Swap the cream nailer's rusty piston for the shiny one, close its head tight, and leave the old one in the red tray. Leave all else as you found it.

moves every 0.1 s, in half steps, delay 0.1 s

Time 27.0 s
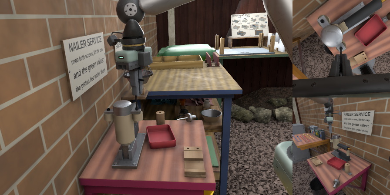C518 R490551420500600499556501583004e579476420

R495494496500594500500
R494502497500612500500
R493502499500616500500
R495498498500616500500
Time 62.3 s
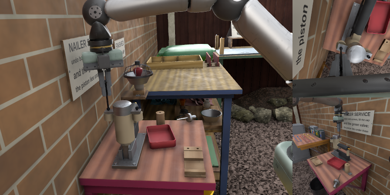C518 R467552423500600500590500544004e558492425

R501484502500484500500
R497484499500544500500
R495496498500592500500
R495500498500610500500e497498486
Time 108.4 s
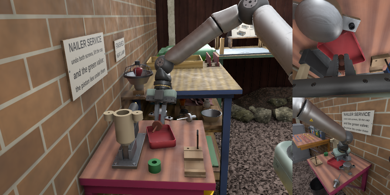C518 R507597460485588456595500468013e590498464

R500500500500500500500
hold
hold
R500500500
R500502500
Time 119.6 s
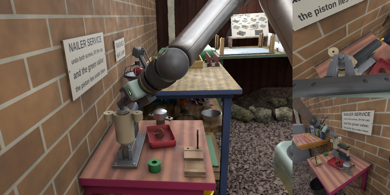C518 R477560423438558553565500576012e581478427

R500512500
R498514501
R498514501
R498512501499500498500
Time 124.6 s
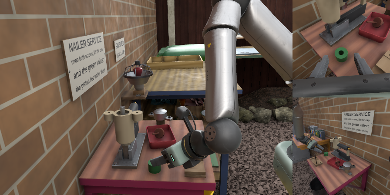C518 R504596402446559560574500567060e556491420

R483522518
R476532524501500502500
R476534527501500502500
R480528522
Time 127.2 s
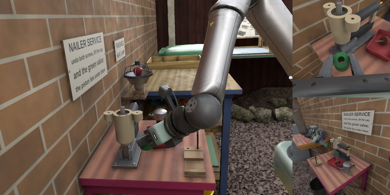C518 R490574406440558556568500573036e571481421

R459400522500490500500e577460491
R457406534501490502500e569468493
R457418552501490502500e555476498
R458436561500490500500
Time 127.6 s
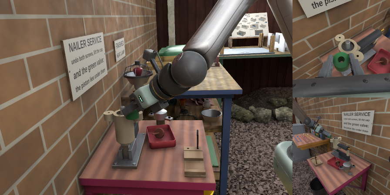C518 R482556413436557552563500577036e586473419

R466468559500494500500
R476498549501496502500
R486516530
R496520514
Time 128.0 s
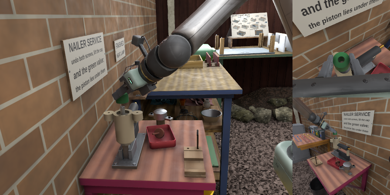C518 R476553424434557549560500580036e587474423

hold
R500504500
hold
hold
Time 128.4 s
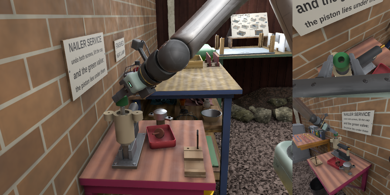C518 R476555424434557550560500580036e586474424

hold
R500504500
R500510500
R500512500
R500512500
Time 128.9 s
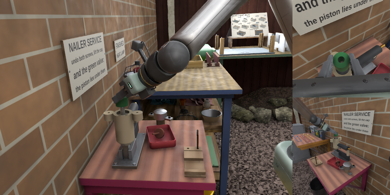C518 R476556424434557550560500580036e585475424

R500512500
R500510500
R500510500
R500510500
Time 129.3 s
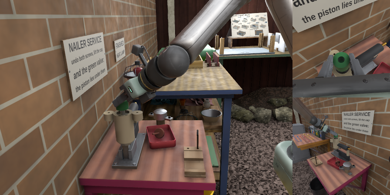C518 R476559424434557550560500580036e583476425

R500512500499500498500
R500512500
R500510500
R500510500
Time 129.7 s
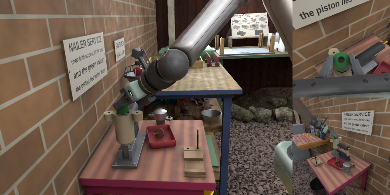C518 R476561424435558549560500580036e582476426

R500512500e492508511
R500512500
R500514500499500498500
R498516501498500496500
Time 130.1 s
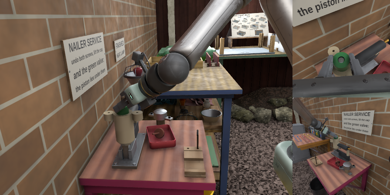C518 R476563424435557549560500580036e581478427

R499518503
R499518503
R499524503497500495500
R497528504496500493500
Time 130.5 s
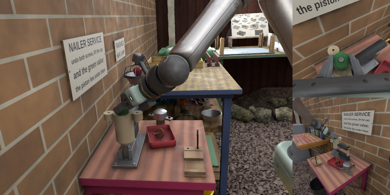C518 R476564424434557549560500580036e580478428

R497532504
hold
R497534504494500492500
R498504501499500498500
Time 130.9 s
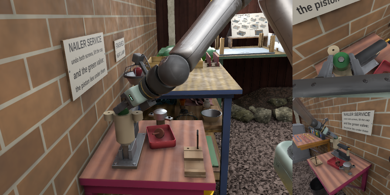C518 R476564424435558549560500580036e580478428

hold
hold
hold
hold
hold
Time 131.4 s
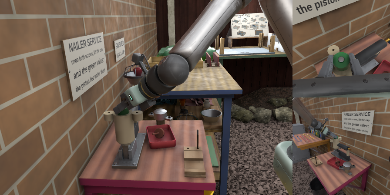C518 R476564424435558549560500580036e581478427

R500500500
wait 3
R500500500500500500520
hold
hold
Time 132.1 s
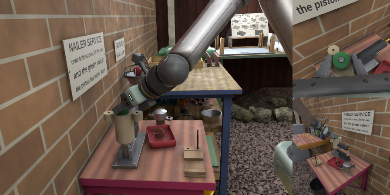C518 R476564424435558549560500580056e581478427

hold
R502498499
R508488494499500498500
R519476492
R532464501499504498500
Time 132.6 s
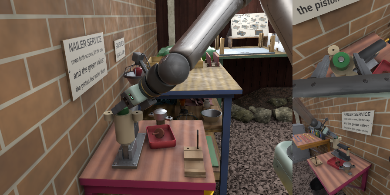C518 R478561423435559549560500580056e584475425

R545466521498508501529
R557478547496512502500
R563498573496518502500
R564516586497520504500
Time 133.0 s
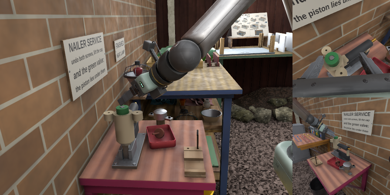C518 R488556430438559552566502575085e597469415

R561532590497520504500e522496499
R558542589498522501500
R554552589499524498500
R550560586501526497500
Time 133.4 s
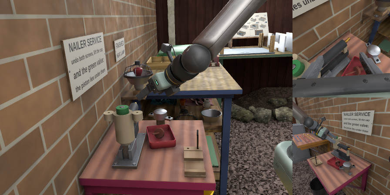C518 R503565452448559562578504562085e600469419

R548564586503528496500
R542570580504526495500e463538583
R532570573504524495500e459546585
R518562563503518496500e461546572
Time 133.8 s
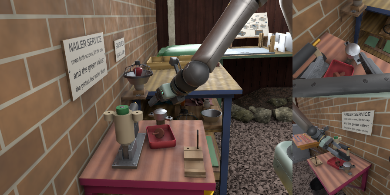C518 R511579468462559571588501547085e592477436

R506548545502512499500
R500532530
R497518515
hold
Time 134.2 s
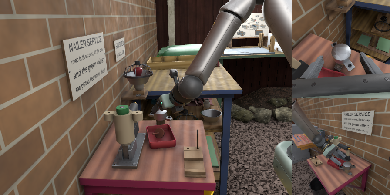C518 R512588477468559574592500540085e587483444

R500502500
hold
hold
R494510510503500501500
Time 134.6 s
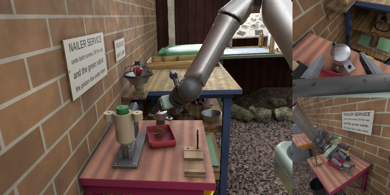C518 R512589478467558574592500540085e587483445

R486520521
R484528529
R486530530
R489528526
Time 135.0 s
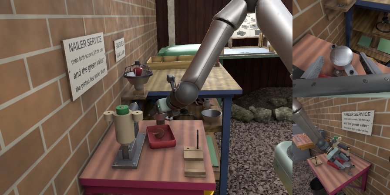C518 R509594483467558575592500540085e583489450

R493520517
hold
R499502503
R500500500500500500460
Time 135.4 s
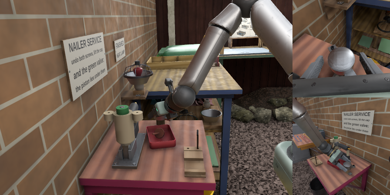C518 R508597486467557575592500540085e582491453

R500500500500500500460
R500500500500500500460
R500500500500500500490
R500500500500500500490
R500500500500500500490
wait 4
R500484500
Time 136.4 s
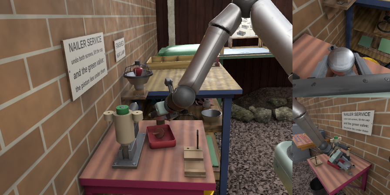C518 R508597486467558575592500540057e582491453

R500468500e518480486
R500448496501498502500e527468474
R494434489501496502500e532458458
R482422466502490499500e534452444
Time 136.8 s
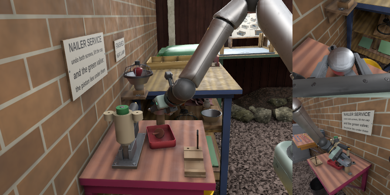C518 R507584484465557574591500543057e587484447

R469416442500480500500
R460422424500476500500
R454432413500476500500
R449440405500474500500
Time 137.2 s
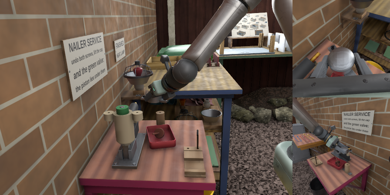C518 R500570469454557568583500556057e593475431

R448446401500474500500e511482456
R448452401500476500500e502490470
R447458399500476500500
R445464396500478500500
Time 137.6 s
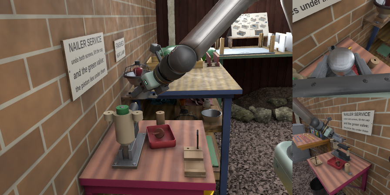C518 R486558443441557557569499572057e594472423

R444472398500480500500
R450484411500482500500e469510505
R462496428500488500500e465514512
R475510457499494503500
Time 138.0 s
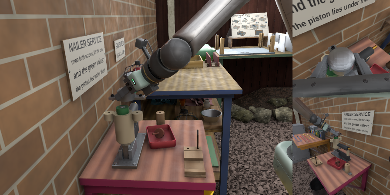C518 R476555425435558550561499579057e587474423

R488516477
R496510493500498500500
R499504498
hold
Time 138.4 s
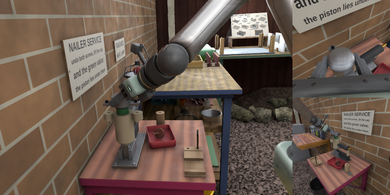C518 R475557424434557549560500580057e584475424

hold
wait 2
R500504500
R502508499
R503510501
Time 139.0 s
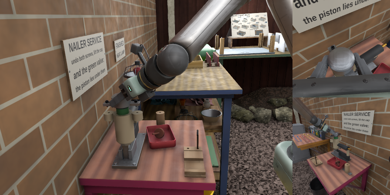C518 R475558424434557549560500580057e584475424

R501510502
R500510500
R500510500
R500510500
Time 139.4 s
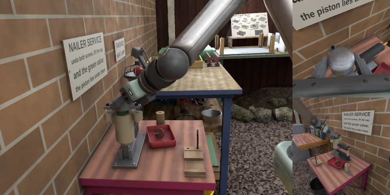C518 R476560424434557549560500580057e583476425

R500510500
hold
hold
hold
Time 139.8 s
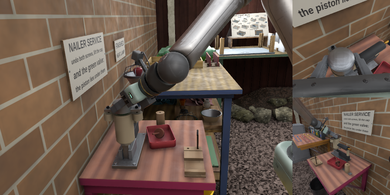C518 R476562424434557549560500580057e582477426

R500500500
hold
hold
R500500500
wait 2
R502500499
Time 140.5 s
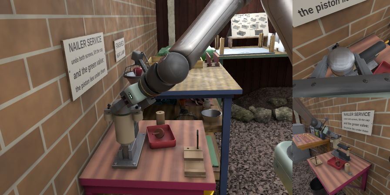C518 R476562424434557549560500580057e581477426

hold
R500500500
hold
R500502500
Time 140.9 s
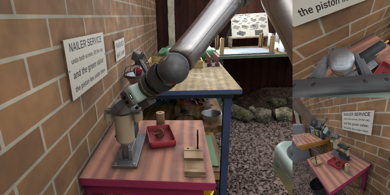C518 R476563424434557549560500580057e581477426

R500504500
R500504500
R500504500
R502504499
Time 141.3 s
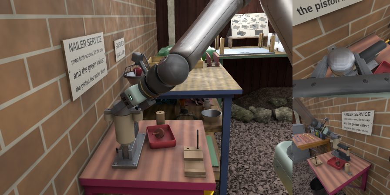C518 R476564424434557549560500580057e581477426

R502504499
R500504500
hold
hold
R500500500
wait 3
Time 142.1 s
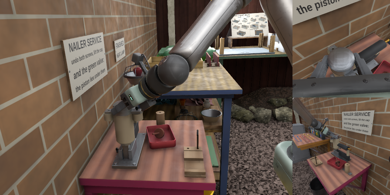C518 R476564424435557549560499580057e581477426

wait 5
R500500500500500500519
hold
hold
hold
R504496498
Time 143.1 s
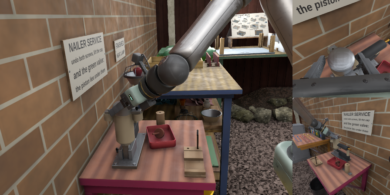C518 R476564424435558549560499580076e581477426

R508488494
R515476490
R521462484
R521460484
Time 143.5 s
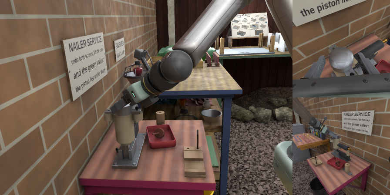C518 R479559422435557549560499580076e586474422

R516472487
R509486495
R503494496
hold
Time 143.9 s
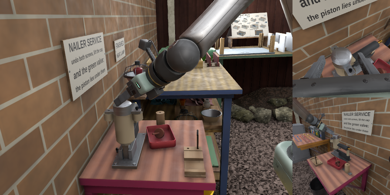C518 R481555420435557549560499580076e591471418

hold
R498494510496502500500
R499488523488504499500
R495490537470514498500
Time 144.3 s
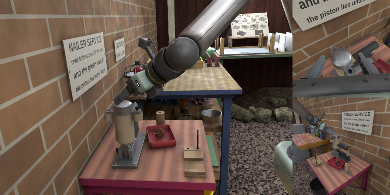C518 R481553423436561547562505578076e592471418

R489496544449526498534e507508539
R485502553432542495500e494522574
R484504556421554492500e482538593
R482506555423562491500e468548594
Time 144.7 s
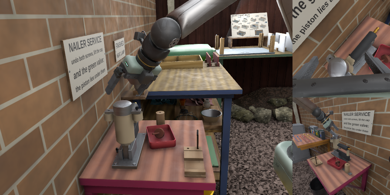C518 R478553433450581530582532548110e591475432

R482510551428570488500
R480514547436578486500
R478518548447584485500
R477524542458590484500
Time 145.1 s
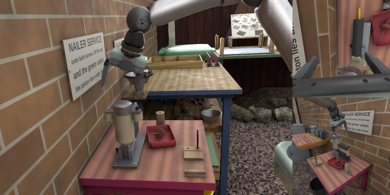C518 R473556446473596508590528467110e580486445

R478530535466594482500
R477536526475596482500e432544500
R481540519482598483500e435542493
R486544507486600482500e442536485
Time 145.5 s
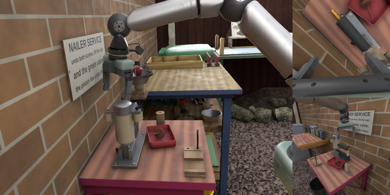C518 R469564451489599503552509415110e565496445

R490544498489598483500e448534482
R492548498493586486500e459530486
R495550496496566488500e468526492
R498550496499536494500
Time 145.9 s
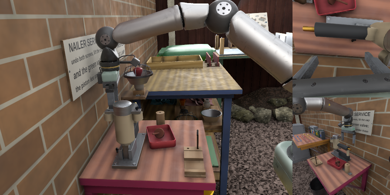C518 R467575450502600500488500401110e556503442

R497554499499512498500
R496552497
R496552497
R496552497
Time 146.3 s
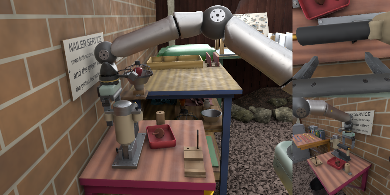C518 R466586450502600499485500401110e553506443

R498550496
R499540498
R498526501
R500514500
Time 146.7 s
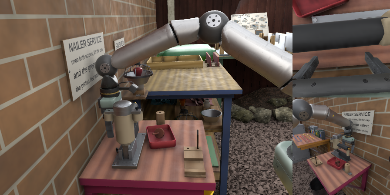C518 R466595449502600499486500401110e551509443

hold
R500500500
hold
hold
R499504498
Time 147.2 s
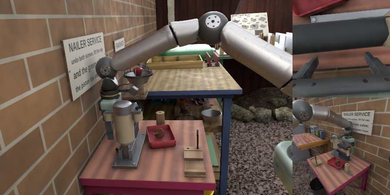C518 R466595449502600499486500401110e551510443

R501510497
R501512497
R501510497
R500510496
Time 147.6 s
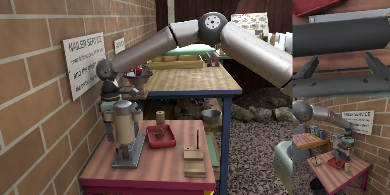C518 R466598448502600499486500401110e550510443

R501510497
R501510497502500499500
R501510497
R500512496
